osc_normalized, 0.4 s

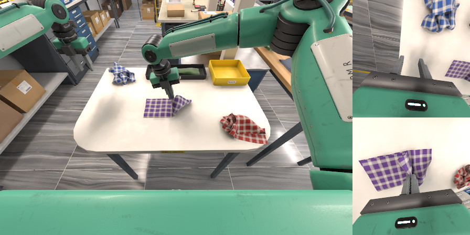R 571 25 84, -1 -23 -97, 2 -97 23, 2. L 671 413 160, 0 0 -100, 0 -100 0, 41. Base. Head 0 52. Camera 131 2 489, 61 0 -79, 0 -100 0

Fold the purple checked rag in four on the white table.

[0.001, 0.013, 0.004, -0.008, 0.003, -0.002, 1.00, 0.002, 0.007, 0.001, 0.000, 0.000, 0.000, 0.26, 0.000, 0.000, 0.000, 0.000, 0.000]
